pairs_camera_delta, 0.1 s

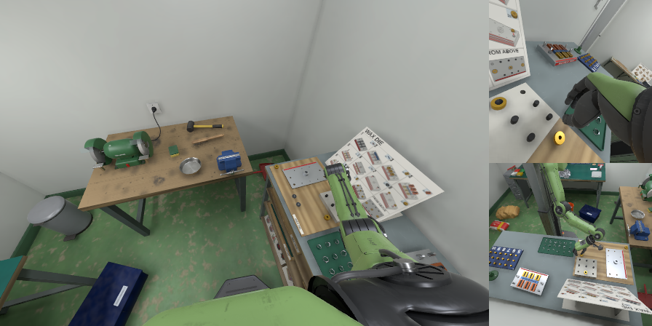R 452 228 749, 7 69 72, 51 59 -62, 21, tips 15 29 124, 24 65 125, 6 65 125, -10 40 66. Base. Camera 825, 0 -64 -77

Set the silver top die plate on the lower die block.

position x=+0 y=+0 z=+0 grip=+1 thumb thumb_x=+0 thumb_y=+0 thumb_z=+0 index index_x=+0 index_y=+0 index_z=+0 middle middle_x=+0 middle_y=+1 middle_z=+0 ring ring_x=+0 ring_y=+0 ring_z=+0 | base forward=+0 left=+0 turn_left=+6.0
